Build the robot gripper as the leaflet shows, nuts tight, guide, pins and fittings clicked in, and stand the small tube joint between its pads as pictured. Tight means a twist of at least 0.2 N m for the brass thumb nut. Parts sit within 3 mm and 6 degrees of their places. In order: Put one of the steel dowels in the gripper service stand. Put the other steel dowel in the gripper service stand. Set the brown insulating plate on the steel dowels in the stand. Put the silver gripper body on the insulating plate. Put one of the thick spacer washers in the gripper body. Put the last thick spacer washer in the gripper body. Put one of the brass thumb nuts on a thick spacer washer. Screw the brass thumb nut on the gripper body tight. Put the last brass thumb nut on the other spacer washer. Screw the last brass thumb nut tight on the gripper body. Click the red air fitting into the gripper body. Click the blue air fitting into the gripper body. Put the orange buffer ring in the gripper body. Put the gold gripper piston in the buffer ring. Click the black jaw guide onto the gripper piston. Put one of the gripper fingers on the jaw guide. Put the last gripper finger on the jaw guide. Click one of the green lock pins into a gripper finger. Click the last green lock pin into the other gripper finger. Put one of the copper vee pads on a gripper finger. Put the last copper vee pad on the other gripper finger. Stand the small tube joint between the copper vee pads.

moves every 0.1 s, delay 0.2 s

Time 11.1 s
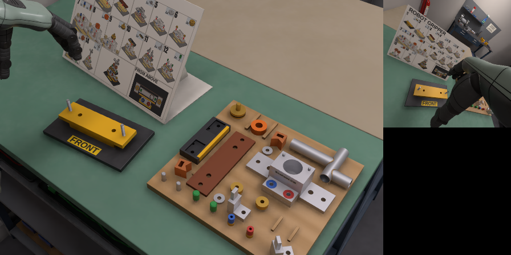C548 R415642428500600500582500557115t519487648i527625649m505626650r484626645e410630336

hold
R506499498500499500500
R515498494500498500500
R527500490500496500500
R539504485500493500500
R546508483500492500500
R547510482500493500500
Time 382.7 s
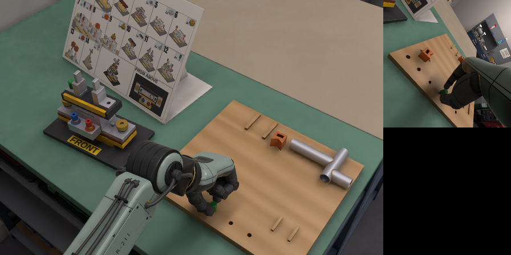C548 R502695377522597487552500585004t519540649i521573650m508552589r487548579e433650283

Rt501505498i501495498m500500498r500501498
Rt501508497i501493497m500499496r500500496
Ri501494498
Rm500500496r500500497
Rt501506498m500500496r500500497
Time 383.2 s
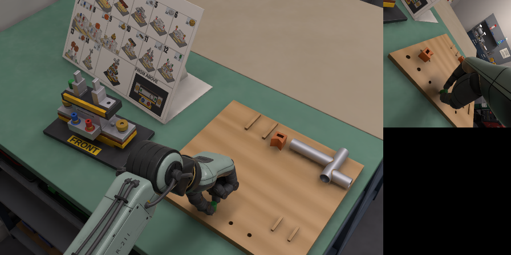C548 R502695377522597487552500585001t520542648i521571650m508552587r487549577e433650283

Rm500500496r500500497
Rm500500496r500501497
Rt500506499m500500496r500501497
R500497500
R500495500m500501497r500501497
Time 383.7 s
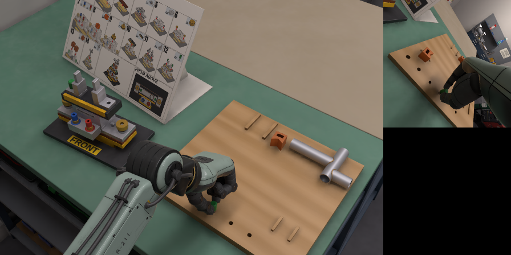C548 R502695377522597487552500585001t520542648i521572650m508552581r487549572e433650283

R500492500
R500490500
R498484502t501506498m500501499r500502499
R495478505
R485474514
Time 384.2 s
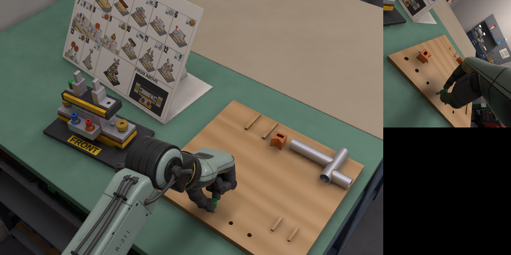C548 R502692377522597487552499585001t519542648i521572650m509553577r487550568e433650283

R475474523
R468476529
R465479532
R464480534
R464481534
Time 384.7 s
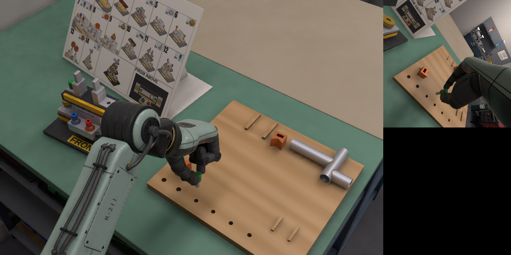C548 R492679386523597487552499585002t520542648i521572650m509554576r487552568e436650289

R464481534
R463480533
R464480533
R464481533500500500500
R464481533
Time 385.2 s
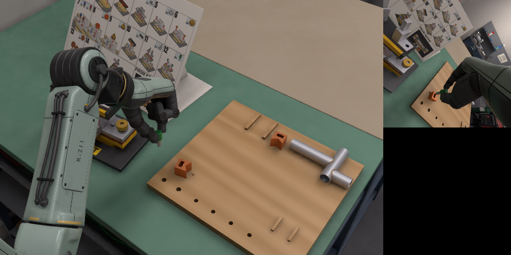C548 R472668405523596487552499585002t520542648i521572650m509554576r487552568e438648306

R464482533
R465485532
R468491529
R477503520
R486511512501500500500
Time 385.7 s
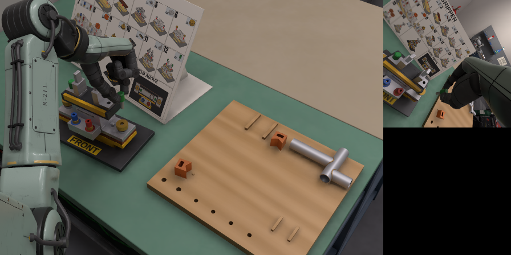C548 R453658423523596487552499585002t520542648i521572650m509554576r487552568e433642326

R495509505
hold
hold
hold
R499503500
